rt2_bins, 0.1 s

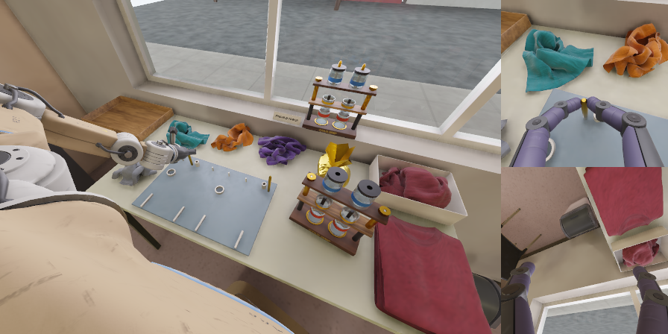R 460 -430 371, 40 -10 -91, 26 97 0, 126, tips 0 -74 146, 0 74 147. L 393 586 99, 65 41 -64, 53 -85 0, 4, tips 0 10 145, 0 -11 146. Base. Head 36 48. Camera 90 47 627, 54 39 -74, 59 -81 0

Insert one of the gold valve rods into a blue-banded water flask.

0 128 128 128 128 128 128 0 128 128 128 128 128 128 128 128 132 128 128 128 255 128 128 128 128 128 128 128 128 128 128 128
